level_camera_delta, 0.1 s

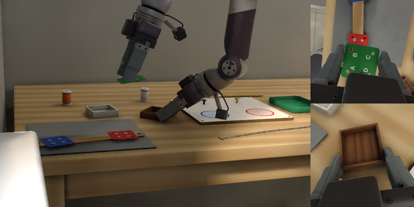R 46 320 1206, -69 64 33, 43 0 90, 71. L -58 187 1034, -35 93 -14, -25 5 97, 59. Camera 335, 1 24 97, 100 -3 0

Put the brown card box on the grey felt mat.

R499494500500500500490 L500500500500500500494
